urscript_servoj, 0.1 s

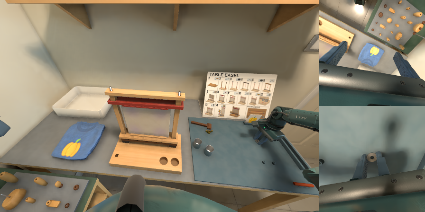R joints 70 69 -111 51 -68 55 -112, 392 -624 20, 0 0 -100, 100 -2 0, 22. L joints 125 73 -84 124 -58 115 -121, 290 301 440, 0 0 -100, 0 100 0, 110. Torso joints 433. Base. Camera 112 -14 608, 74 -13 -66, -17 -99 0
servoj([1.2177, 1.1957, -1.9418, 0.8946, -1.1923, 0.9554, -1.9498]) # right
rq_move(204) # right
servoj([2.1783, 1.2796, -1.4728, 2.1675, -1.0036, 2.0086, -2.1138]) # left
rq_move(0) # left
set_torso([0.433])
set_base([0.000, 0.000, 0.0000])

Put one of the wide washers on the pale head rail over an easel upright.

servoj([1.2920, 1.2458, -1.9461, 0.9913, -1.2651, 0.9927, -1.8801]) # right
rq_move(208) # right
servoj([2.1784, 1.2812, -1.4726, 2.1677, -1.0036, 2.0091, -2.1149]) # left
set_base([0.000, 0.000, -0.0002])
